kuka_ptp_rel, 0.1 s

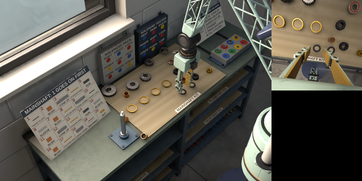R joints -2 40 131 3 9 -1, 598 23 75, 0 1 -100, 0 -100 -1, 60. Torso joints 153. Camera -238 1136 1531, 50 -45 -74, -68 -73 -2

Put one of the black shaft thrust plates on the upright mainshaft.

; hold
